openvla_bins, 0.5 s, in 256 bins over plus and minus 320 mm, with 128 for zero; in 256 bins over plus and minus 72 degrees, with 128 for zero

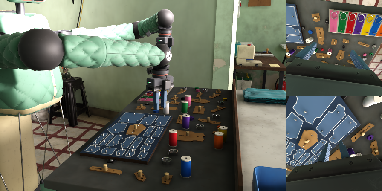R 68 42 1195, 0 96 27, 75 -18 64, 30. L 108 -180 1481, 1 96 27, 41 -25 88, 110. Camera 1250, -1 -96 -27

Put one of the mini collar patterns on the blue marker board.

162 125 152 128 119 125 70 128 128 128 128 128 128 255
